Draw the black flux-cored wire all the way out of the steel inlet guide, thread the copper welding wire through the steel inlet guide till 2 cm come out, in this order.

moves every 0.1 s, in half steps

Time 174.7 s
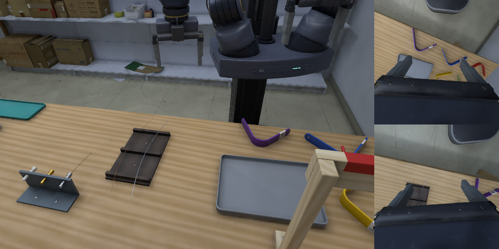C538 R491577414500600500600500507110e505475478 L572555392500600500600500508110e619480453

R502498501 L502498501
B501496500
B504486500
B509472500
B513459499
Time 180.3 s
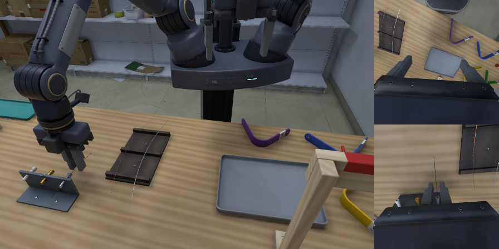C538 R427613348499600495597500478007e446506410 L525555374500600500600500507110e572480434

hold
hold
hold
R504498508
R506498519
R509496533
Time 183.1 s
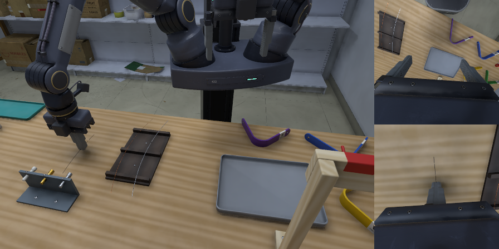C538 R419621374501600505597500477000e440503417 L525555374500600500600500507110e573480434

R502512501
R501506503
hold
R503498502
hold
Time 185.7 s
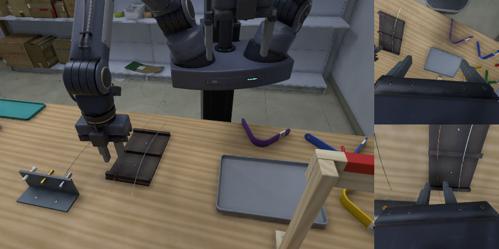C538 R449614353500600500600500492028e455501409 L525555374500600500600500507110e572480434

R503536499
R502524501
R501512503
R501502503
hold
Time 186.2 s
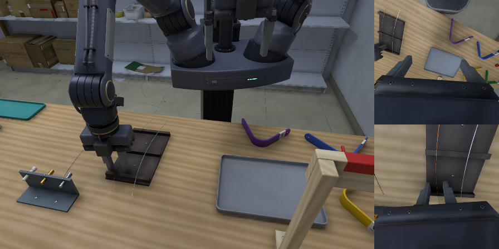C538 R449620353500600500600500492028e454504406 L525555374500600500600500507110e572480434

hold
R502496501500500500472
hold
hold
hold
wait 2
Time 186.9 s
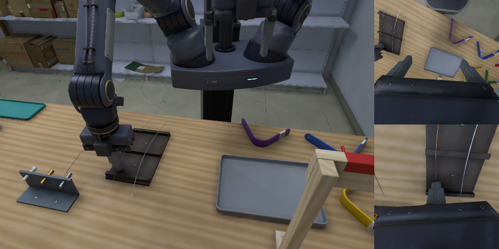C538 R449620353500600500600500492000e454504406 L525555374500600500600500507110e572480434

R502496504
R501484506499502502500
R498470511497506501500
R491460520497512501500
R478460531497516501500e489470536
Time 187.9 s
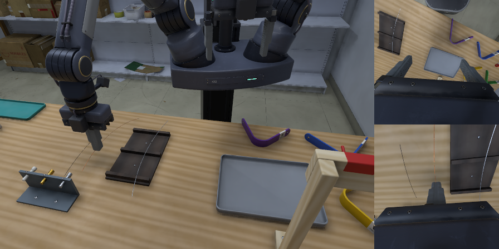C538 R434611364499600496597500476000e448496418 L525555374500600500600500507110e572480434

R472498502
R486498500
hold
hold
hold
R499498497
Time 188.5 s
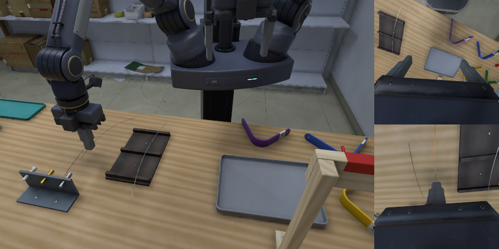C538 R430611364499600496597500475000e447497419 L525555374500600500600500507110e572480434

R497498493
R497498491
R498498492
R500498493
R500498493
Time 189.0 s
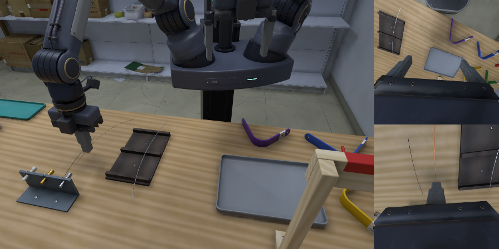C538 R429611361499600496597500475000e446498418 L525555374500600500600500507110e572480434

R498498492
R498498492
R501498496
hold
hold
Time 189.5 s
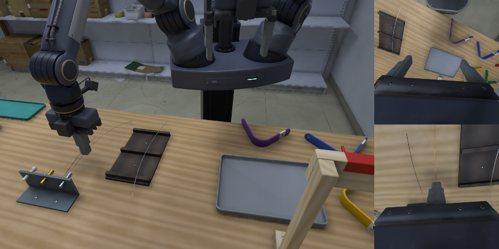C538 R429611359499600496597500475000e446499417 L525555374500600500600500507110e572480434

hold
R499498494
R497500486
R498500482500502500500
R499500480
R499498477
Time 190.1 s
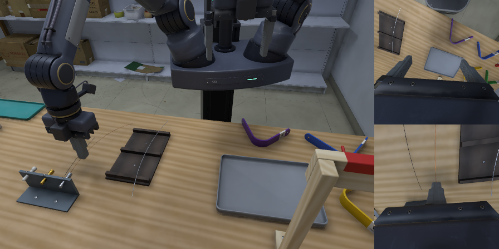C538 R428611355499600496597500474000e446501414 L525555374500600500600500507110e572480434

R499498477497500501500
R498500479
R498500479
R496498478
R498498479
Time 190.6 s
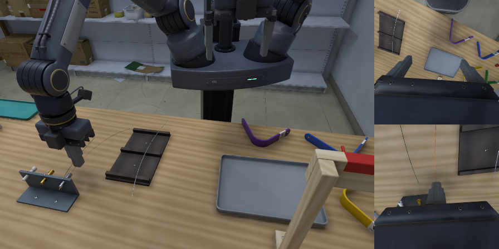C538 R427612349499600495597500474000e446505411 L525555374500600500600500507110e573480434

R496498481
R497498483
R498498492
hold
hold
R502498501500502500540
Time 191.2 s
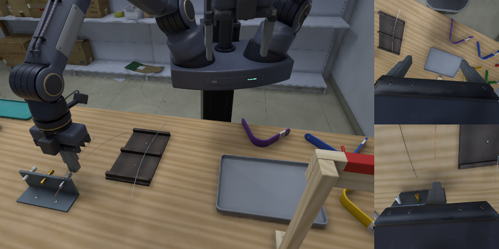C538 R426612345499600495597500474000e446507409 L525555374500600500600500507110e573480434

hold
hold
hold
hold
hold
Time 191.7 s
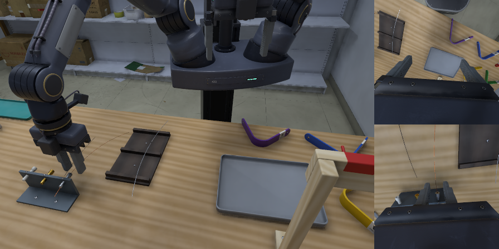C538 R426612345499600495596500473036e446507409 L525555374500600500600500507110e573480434

hold
hold
R501494503
R502484504
R504470505
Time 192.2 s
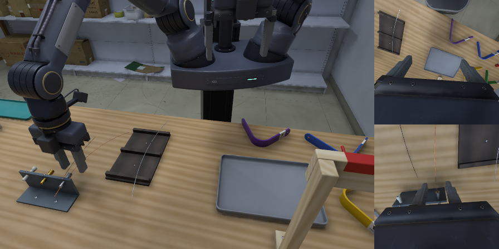C538 R426610346499600495596500473040e447507409 L525555374500600500600500507110e573480434

R503452509
R505436518
R509428533500498500500
R513428548
R514438553
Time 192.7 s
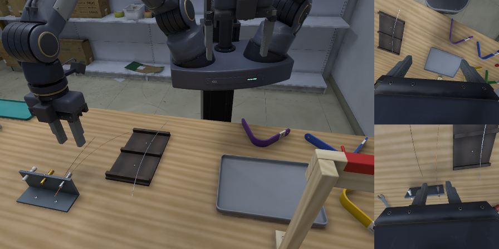C538 R428594353499600495597500474040e449496419 L525555374500600500600500507110e572480434

R514448551
R510462538
R506476523
R504488512
hold
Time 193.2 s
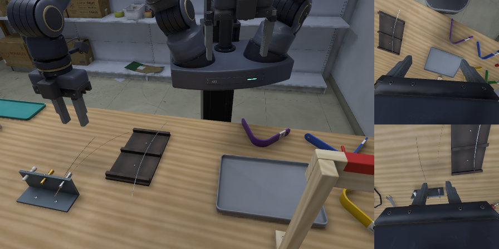C538 R429587360499600495597500474040e450488427 L525555374500600500600500507110e572480434

hold
hold
hold
hold
hold
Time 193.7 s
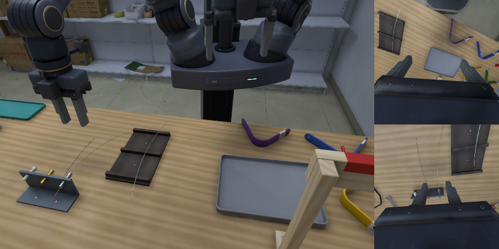C538 R429587360499600495597500474040e450488427 L525555374500600500600500507110e572480434

hold
hold
hold
hold
hold
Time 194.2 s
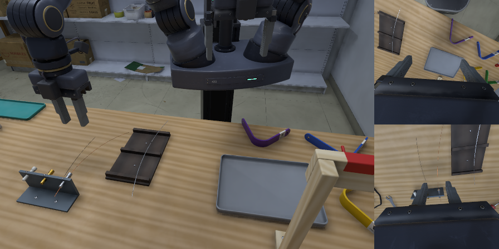C538 R429587360499600495597500474040e450488427 L525555374500600500600500507110e572480434

done
